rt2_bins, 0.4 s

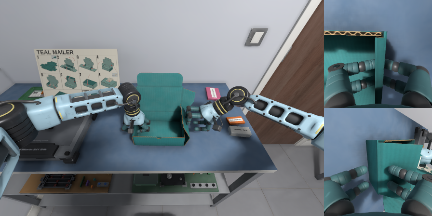R 492 -116 919, 2 70 -72, 2 72 70, 37, tips 19 -27 111, 19 27 111, -19 27 111, -19 -27 111. L 498 115 860, 1 -1 -100, 1 100 -1, 2, tips 19 11 105, 19 -8 104, -19 -8 104, -19 10 105. Base. Head 0 45. Camera 130 2 1379, 71 0 -71, 0 -100 0

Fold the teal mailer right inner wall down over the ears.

0 128 149 113 77 129 128 170 128 128 128 128 128 128 128 128 128 128 128 128 128 128 128 128 128 128 254 128 128 128 128 128 128 128 128 128 128 128 128 128 128 128 128 128
